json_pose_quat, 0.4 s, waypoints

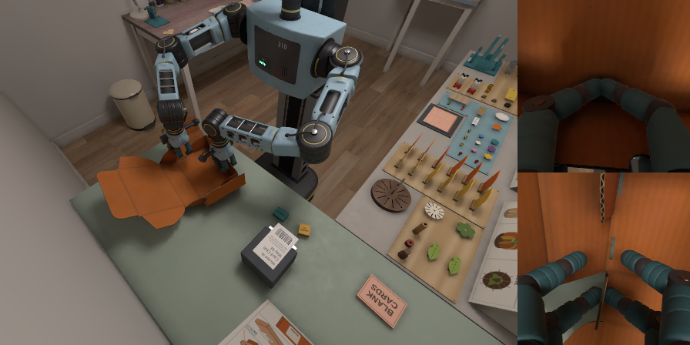R 512 -114 62, 0 -24 -97, 9 97 -24, 29, tips 18 -23 131, 19 23 131, -19 6 126, -19 -8 127. L 424 37 16, -2 0 -100, -6 -100 0, 0, tips 19 2 129, 19 -7 129, -19 -5 130, -19 4 130. Base. Camera 752 515 752, -43 -40 -81, -68 73 0
{"right": {"position": [0.512, -0.114, 0.062], "rotation": [0.003, 0.044, 0.992, -0.119], "gripper": 0.029, "thumb": [0.018, -0.023, 0.131], "index": [0.019, 0.023, 0.131], "middle": [-0.019, 0.006, 0.126], "ring": [-0.019, -0.008, 0.127]}, "left": {"position": [0.424, 0.037, 0.016], "rotation": [0.001, 0.999, -0.031, -0.011], "gripper": 0.000, "thumb": [0.019, 0.002, 0.129], "index": [0.019, -0.007, 0.129], "middle": [-0.019, -0.005, 0.130], "ring": [-0.019, 0.004, 0.130]}, "base": [0.000, 0.000, 0.000]}

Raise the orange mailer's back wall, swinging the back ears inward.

{"right": {"position": [0.481, -0.111, 0.033], "rotation": [-0.003, 0.044, 0.995, -0.092], "thumb": [0.018, -0.022, 0.131], "index": [0.019, 0.023, 0.132], "middle": [-0.019, -0.005, 0.120], "ring": [-0.019, 0.005, 0.120]}, "left": {"position": [0.424, 0.037, 0.010], "rotation": [-0.001, 0.999, -0.028, -0.021], "thumb": [0.019, -0.020, 0.116], "index": [0.019, 0.026, 0.107], "middle": [-0.019, 0.027, 0.106], "ring": [-0.019, -0.028, 0.106]}}
